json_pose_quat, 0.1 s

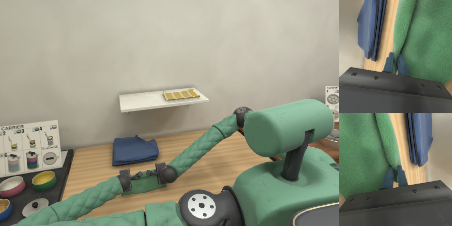R 659 321 30, 79 24 -56, 57 5 82, 13. L 645 482 29, 81 -11 -57, -58 -5 -82, 13. Base. Camera -326 397 850, 90 -15 -41, -17 -98 -2
{"right": {"position": [0.659, 0.321, 0.030], "rotation": [0.254, 0.569, 0.677, 0.392], "gripper": 0.013}, "left": {"position": [0.645, 0.482, 0.029], "rotation": [0.281, -0.623, 0.629, -0.369], "gripper": 0.013}, "base": [0.000, 0.000, 0.000]}

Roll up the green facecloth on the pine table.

{"right": {"rotation": [0.248, 0.572, 0.679, 0.386], "gripper": 0.016}, "left": {"position": [0.645, 0.482, 0.028], "rotation": [0.275, -0.627, 0.632, -0.364], "gripper": 0.016}}
